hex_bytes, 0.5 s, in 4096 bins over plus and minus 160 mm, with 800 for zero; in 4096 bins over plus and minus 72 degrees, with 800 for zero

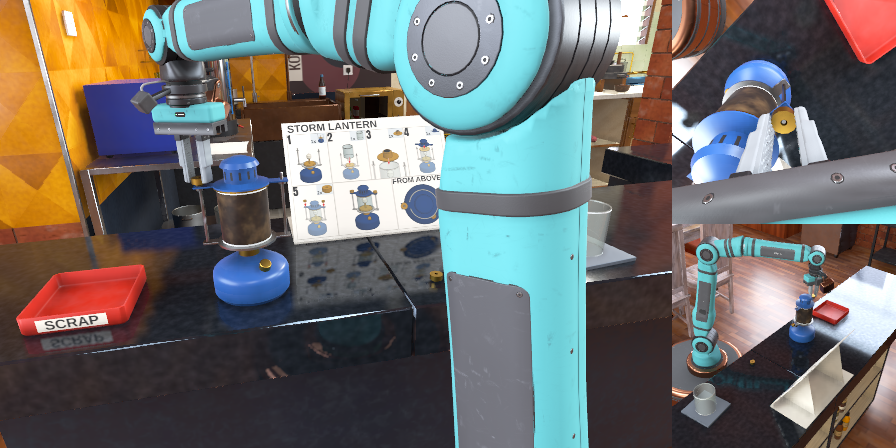R -247 189 743, 0 100 0, -96 0 26, 23. Camera 1224, -1 36 93, 100 3 0

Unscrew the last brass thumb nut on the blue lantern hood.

8047FD7FD7FD8021BFFFF
